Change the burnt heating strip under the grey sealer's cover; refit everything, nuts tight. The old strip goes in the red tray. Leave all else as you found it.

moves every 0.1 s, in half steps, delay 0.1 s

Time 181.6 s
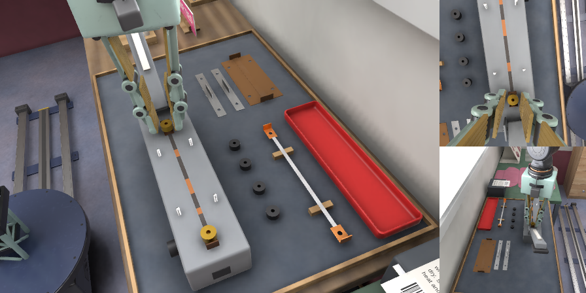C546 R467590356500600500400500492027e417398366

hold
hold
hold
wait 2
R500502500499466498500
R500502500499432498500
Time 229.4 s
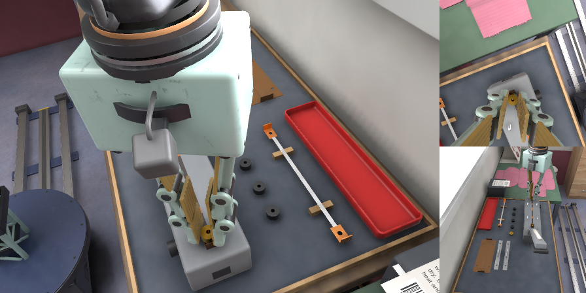C546 R485589305500600500400500509018e420411336

R500504500500418500500
R500502500500416500500
R500502500500416500500
R500504500500418500500
R500504500500418500500
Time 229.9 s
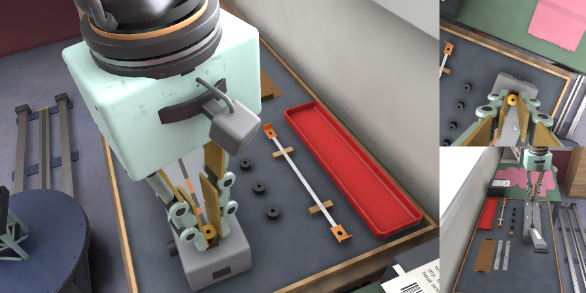C546 R485589305500600500421500438018e420411336

R500504500500418500500
R500502500500418500500
R500502500500418500500
R500504500500418500500
R500504500500418500500
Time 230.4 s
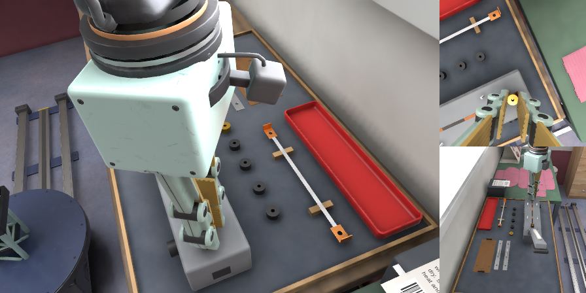C546 R485589305500600500484500401018e420411336

R500504500500416500500
R500502500500418500500
R500502500500418500500
R500504500500418500500
R500504500500418500500
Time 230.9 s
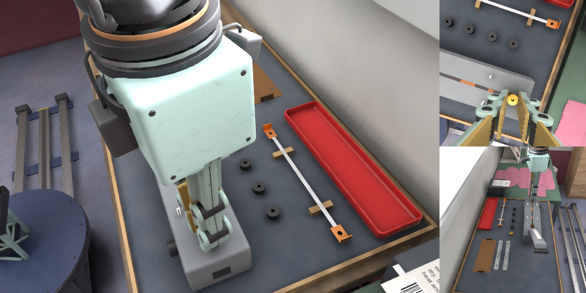C546 R485589305500600500556500417018e420411336

R500504500500418500500
R500502500500418500500
R500502500500418500500
R500502500499418498500
R500504500499418498500
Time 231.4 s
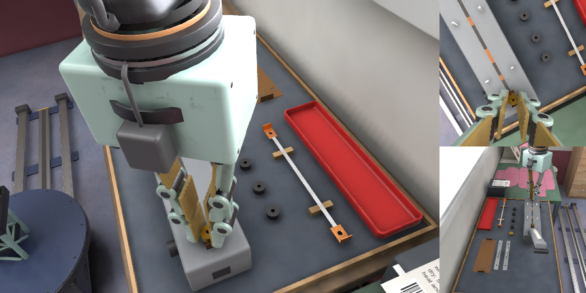C546 R485589305500600500598500479018e420411336

R500502500500418500500
R500502500500418500500
R500502500500418500500
R500502500500418500500
R500502500500418500510
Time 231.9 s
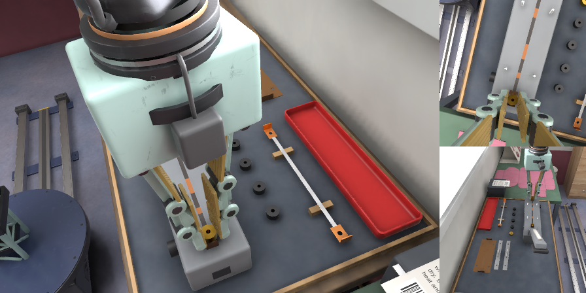C546 R485589305500600500586500552018e420411336

R500502500500438500500
hold
R500502500500494500500
hold
R500502500500522500500
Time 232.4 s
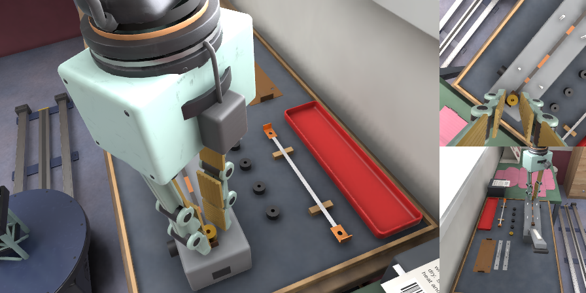C546 R485589305500600500562500578028e420411336

R500500500500556500500
R500500500500578500500
R500498500500582500500
R500496500500582500500
R500498500500582500500
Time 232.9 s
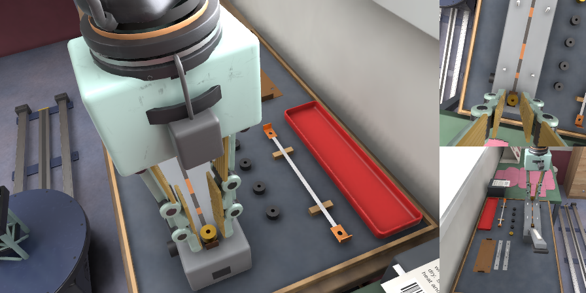C546 R485589305500600500594500534028e420411336

R500500500500582500500
R500500500500582500500
R500498500500582500500
R500500500500582500500
R500500500500580500500
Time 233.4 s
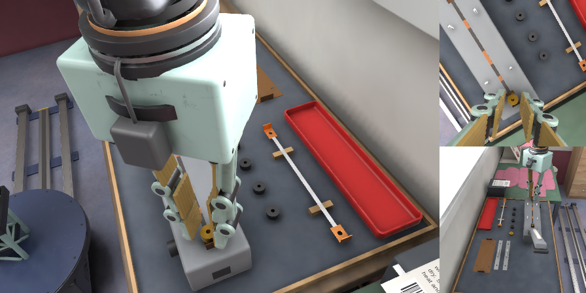C546 R485589305500600500591500459028e420411336

R500500500500580500500
R500500500500582500500
R500500500500582500500
R500500500500580500500
R500500500500580500500
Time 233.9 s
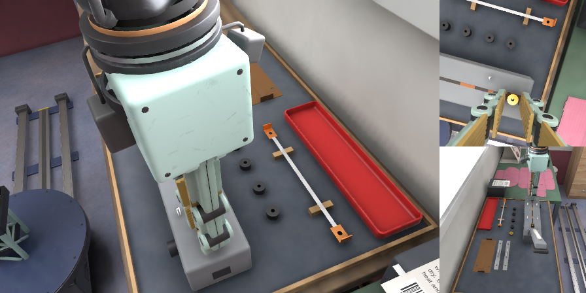C546 R485589305500600500539500408028e420411336

R500500500500582500500
R500500500500582500500
R500500500500582500500
R500500500500582500500
R500500500500582500500
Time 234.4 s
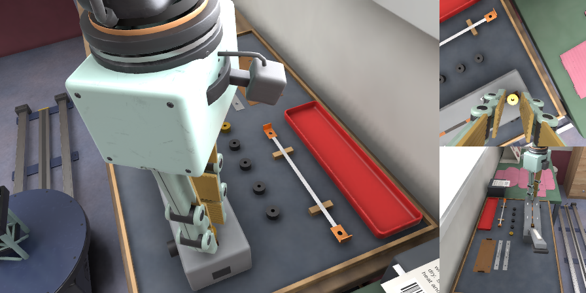C546 R485589305500600500465500406028e420411336

R500500500500580500500
R500500500500580500500
R500500500500582500500
R500500500500582500500
R500500500500580500500
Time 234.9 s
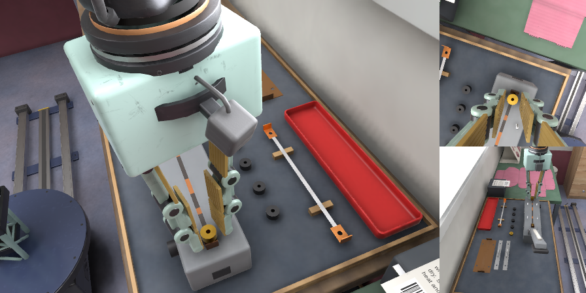C546 R485589305500600500410500456028e420411336

R500500500500580500500
R500500500499582498500
R500500500499582498500
R500500500502582499500
R500500500502582499500
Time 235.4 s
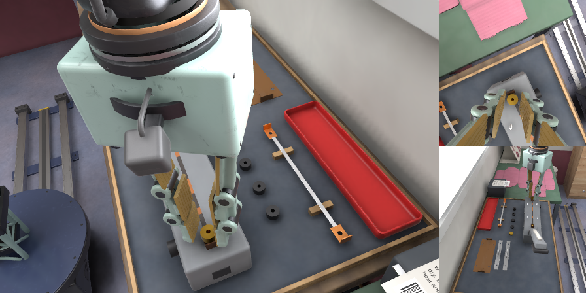C546 R485589305500600499404500529028e420411336

R500502500500582500500
R501500502500580500500
R500500500500580500500
R500500500500582500500
R500502500500582500500
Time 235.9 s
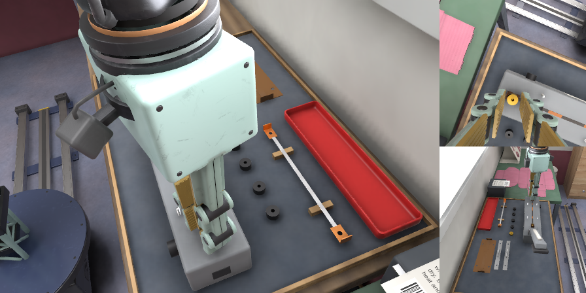C546 R485589305500600500450500587028e420411336

R500504500500572500500
R500502500500542500500
hold
hold
hold
R500502500
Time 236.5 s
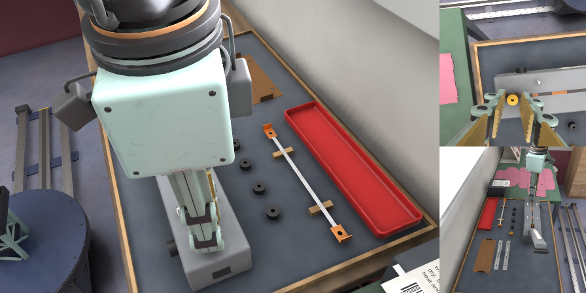C546 R485589305500600500489500599028e420411336

R500502500500500500472
hold
hold
hold
hold
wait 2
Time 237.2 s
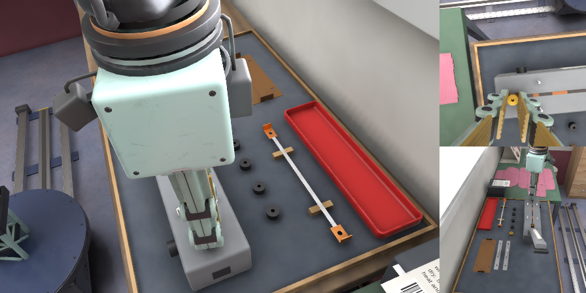C546 R485589305500600500490500599018e420411336

hold
R500500500500466500500
R500500500500432500500
R500500500500418500500
R500500500500418500500
R500500500500418500500
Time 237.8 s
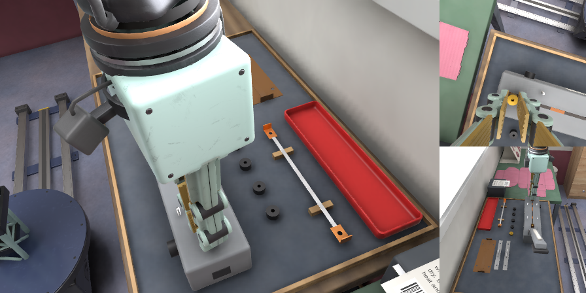C546 R485589305500600500446500584018e420411336

R500500500500418500500
R500500500500420500500
R500500500500418500500
R500500500500418500500
R500500500500418500500
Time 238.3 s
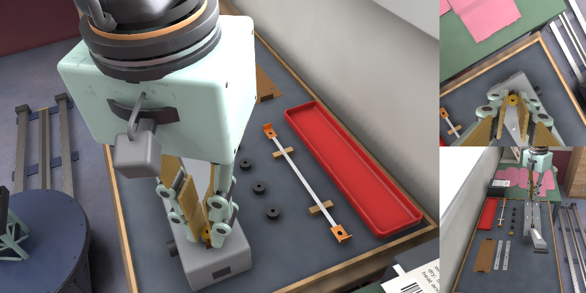C546 R485589305500600500403500524018e420411336

R500500500500420500500
R500500500498420501500
R500500500498418501500
R500500500500418500500
R500500500501418502500
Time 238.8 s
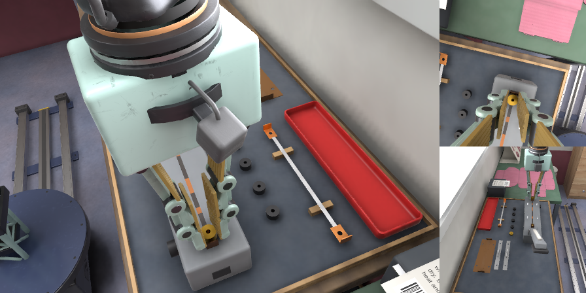C546 R485589305500600500413500451018e420411336

R500500500500418500500
R500500500498418501500
R500500500500420500500
R500500500500420500500
R500500500500418500500
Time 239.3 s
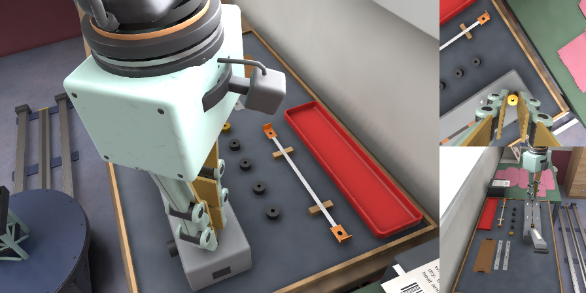C546 R485589305500600500470500405018e420411336

R500500500500418500500
R500500500500418500500
R500500500500420500500
R500500500500420500500
R500500500500418500500
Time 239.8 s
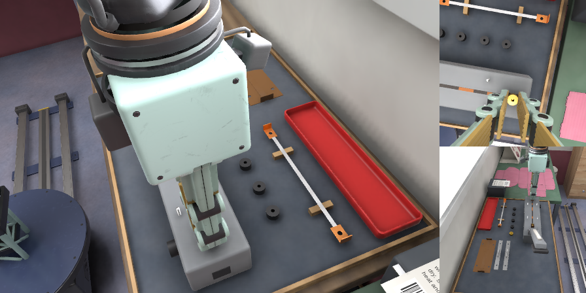C546 R485589305500600500537500407018e420411336

R500500500500418500500
R500500500500418500500
R500500500500418500500
R500500500500418500500
R500500500500418500500
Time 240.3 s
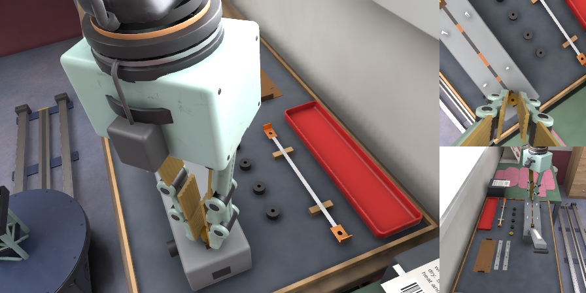C546 R485589305500600500594500465018e420411336

R500500500500420500500
R500500500500420500500
R500500500500418500500
R500500500500418500500
R500500500500418500500
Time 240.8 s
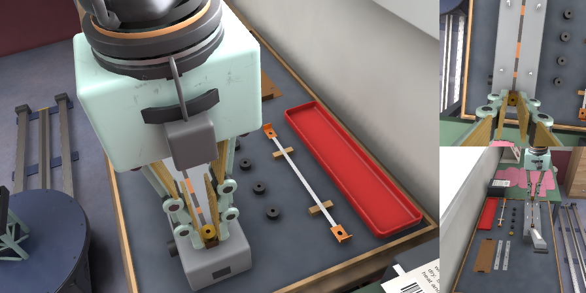C546 R485589305500600500592500539018e420411336

R500500500500420500510
R500500500500440500500
R500500500500472500500
hold
hold
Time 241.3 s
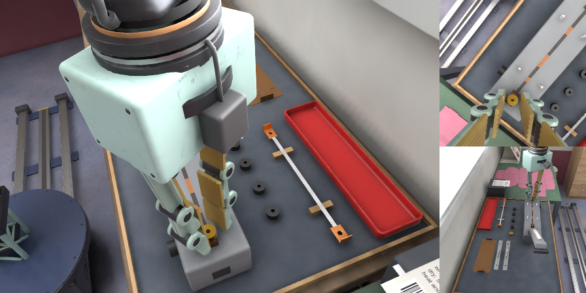C546 R485589305500600500562500578028e420411336

R500500500500522500500
R500498500500554500500
R500498500500576500500
R500498500500582500500
R500498500500582500500
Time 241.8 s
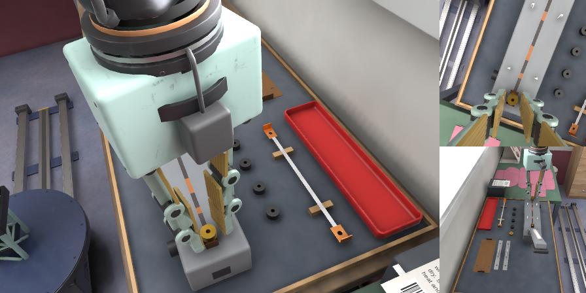C546 R485589305500600500588500547028e420411336

R500498500500582500500
R500500500500582500500
R500502500500582500500
R500500500500580500500
R500500500500580500500
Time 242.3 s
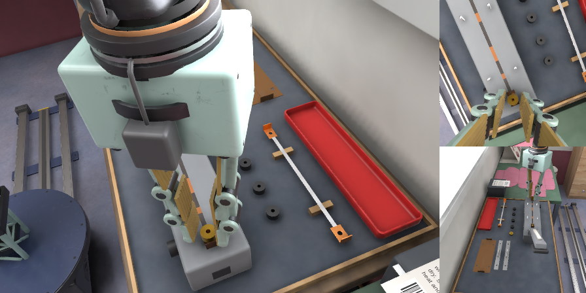C546 R485589305500600500596500473028e420411336

R500500500500580500500
R500500500500582500500
R500500500500582500500
R500500500500582500500
R500500500500580500500
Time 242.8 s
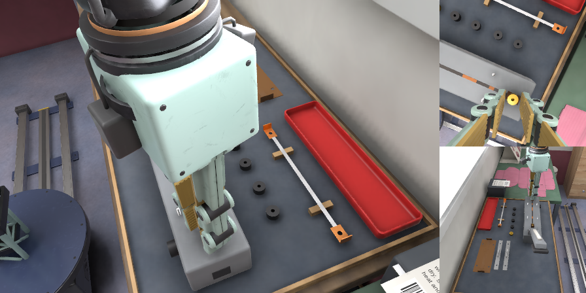C546 R485589305500600500552500415028e420411336

R500500500500580500500
R500500500500582500500
R500500500500582500500
R500500500500580500500
R500500500500580500500
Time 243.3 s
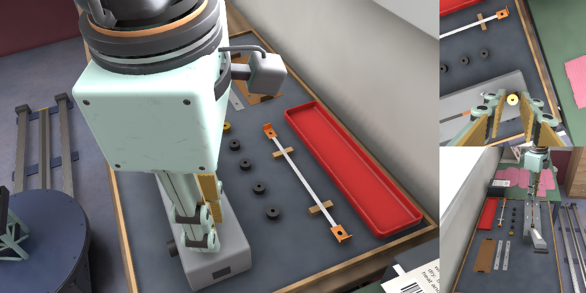C546 R485589305500600500480500402028e420411336

R500500500500582500500
R500500500500582500500
R500500500500582500500
R500500500500582500500
R500500500500580500500
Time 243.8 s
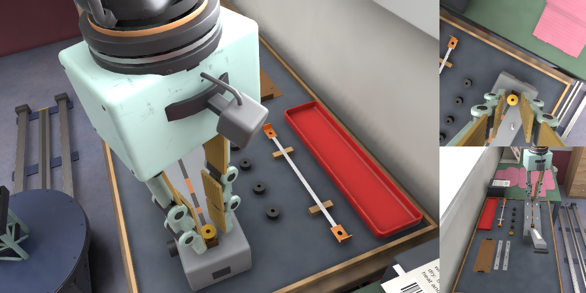C546 R485589305500600500422500437028e420411336

R501500502500580500500
R501500502500582500500
R500500500500582500500
R499500498500580500500
R500500500500580500500
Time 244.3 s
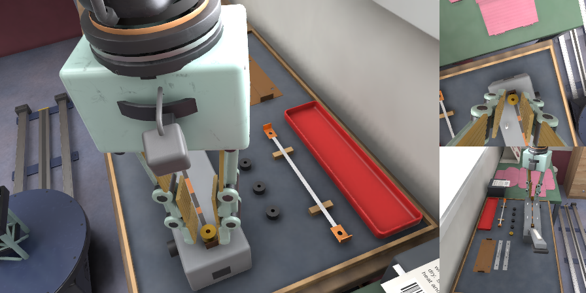C546 R485589305500600500401500514028e420411336

R500500500500582500500
R500500500500582500500
R500500500500582500500
R500500500500582500500
R500502500500582500500
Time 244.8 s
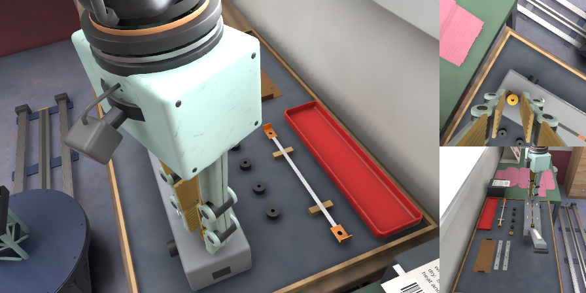C546 R485589305500600500438500579028e420411336

R500502500500580500500
R500502500500570500500
R500502500499542498500
hold
R500500500500500500500
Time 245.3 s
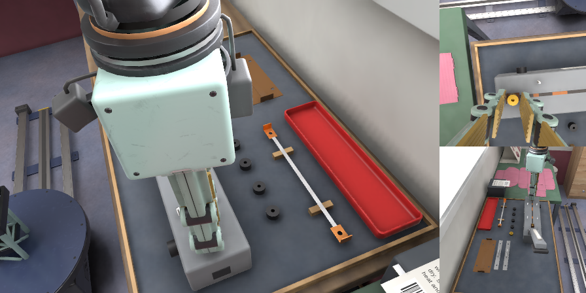C546 R485589305500600500490500599028e420411336

hold
R500500500
R500500500500500500472
hold
R500500500
hold
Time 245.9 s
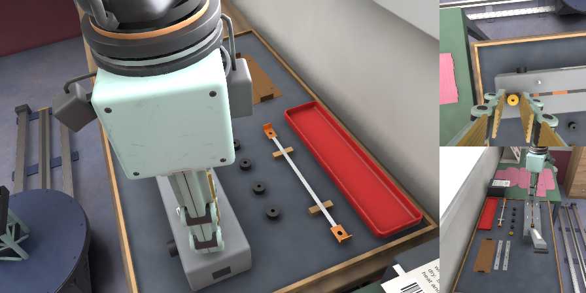C546 R485589305500600500489500599028e420411336

hold
hold
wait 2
R500500500500464500500
R500500500500430500500
R500500500500416500500
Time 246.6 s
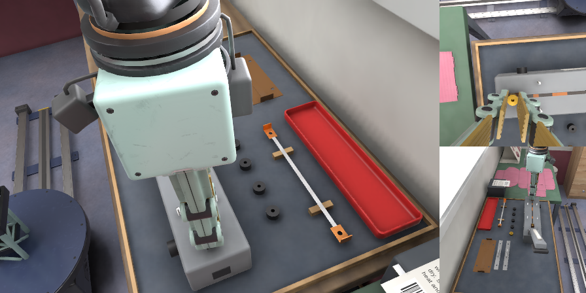C546 R485589305500600500480500598018e420411336

R500498500500416500500
R500498500500416500500
R500498500500416500500
R500500500500416500500
R500500500500416500500
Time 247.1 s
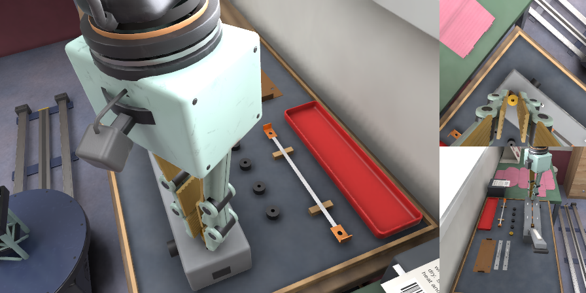C546 R485589305500600500417500556018e420411336

R500498500500416500500
R500498500500416500500
R500498500500416500500
R500500500500416500500
R500500500500416500500
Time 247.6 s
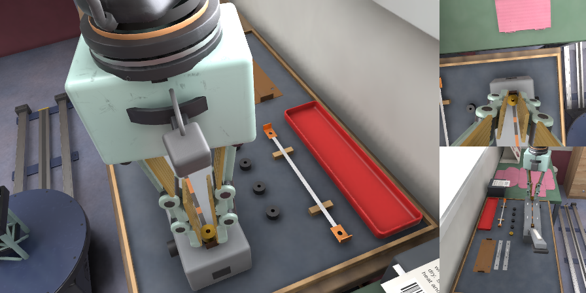C546 R485589305500600500402500481018e420411336

R500498500500414500500
R500498500500416500500
R500498500500416500500
R500500500500416500500
R500500500500416500500
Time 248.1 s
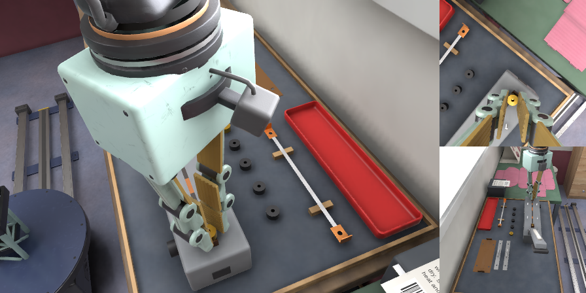C546 R485589305500600500443500417018e420411336

R500498500500416500500
R500498500500414500500
R500498500500414500500
R500500500500416500500
R500500500500416500500
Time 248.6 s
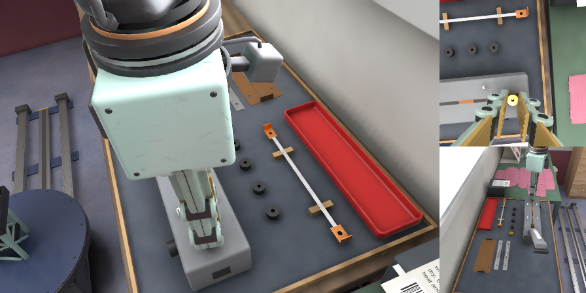C546 R485589305500600500519500402018e420411336

R500498500500416500500
R500498500500416500500
R500498500500416500500
R500500500500416500500
R500500500500416500500
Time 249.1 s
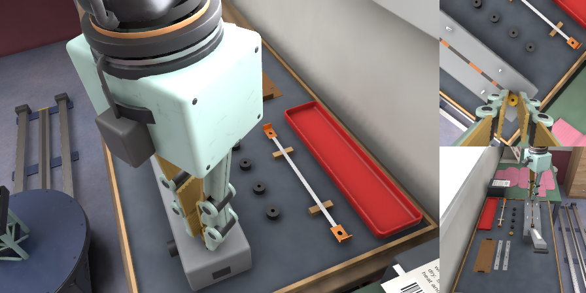C546 R485589305500600500582500443018e420411336

R500500500500416500500
R500500500500416500500
R500500500500416500500
R500500500500416500500
R500500500500416500500
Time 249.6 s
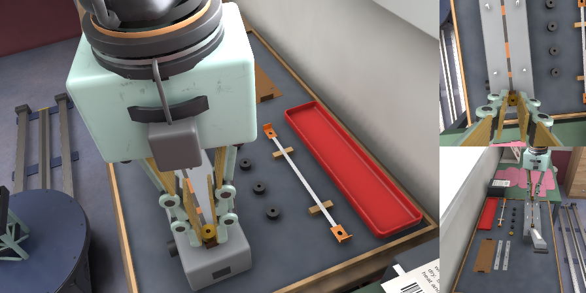C546 R485589305500600500598500518018e420411336

R500500500500416500500
R500500500500422500500
R500498500500450500500
R500498500
R500496500500498500500
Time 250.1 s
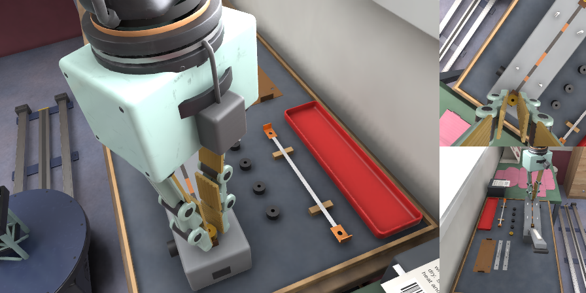C546 R485589305500600500565500576018e420411336

hold
hold
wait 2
R500488500
R500478500500504500500
R501472502500520500500
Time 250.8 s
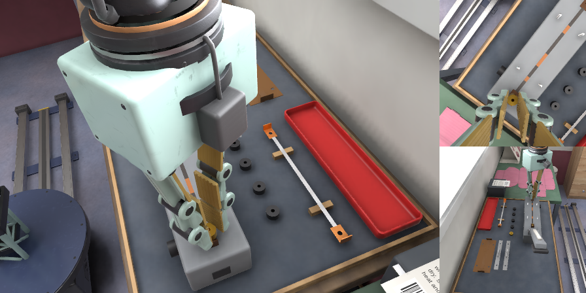C546 R485588305500600500565500576018e419410336

R507478500500540500500
R521486504500558500500
R532496506500568500500
R540502508500574500500
R544500506500578500500
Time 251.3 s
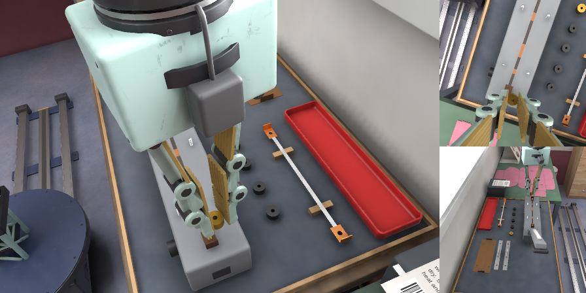C546 R489583305500600500589500545018e419409338

R545498508501578497500
R543500509501578497500
R545502508499578498500
R545502508499578498500
R540504508499578498500
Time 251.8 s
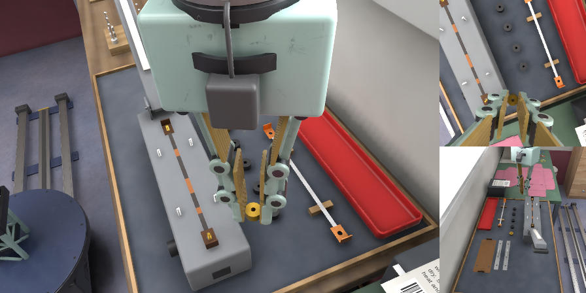C546 R500583307499600500597501475018e425414340

R535508507499578498500
R529516506501578497500
R524522504501578497500
R515530502499578498500
R508534502499576498500
